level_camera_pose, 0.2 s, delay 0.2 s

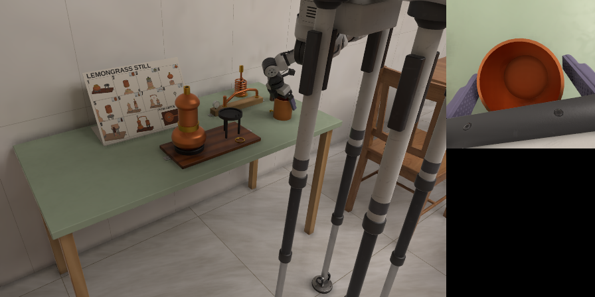R 295 704 1586, 39 87 30, 61 0 -79, 110. Base. Camera 1493, 1 52 86, 100 -1 0
R574676646539587530561500421110 B500500500

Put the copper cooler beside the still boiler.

R574679647539587531561500421070
